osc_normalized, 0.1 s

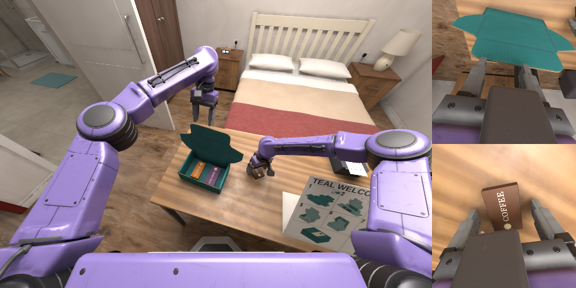R 495 -218 25, 2 1 -100, 35 -94 0, 88. L 569 52 309, -24 10 -97, -38 -93 0, 56. Base. Head 0 52. Camera 126 0 717, 62 0 -79, 0 -100 0

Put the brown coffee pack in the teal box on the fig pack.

[0.000, 0.000, 0.000, 0.000, 0.000, 0.000, -0.88, 0.000, 0.000, 0.000, 0.000, 0.000, 0.000, -0.20, 0.000, 0.000, 0.000, 0.000, 0.000]
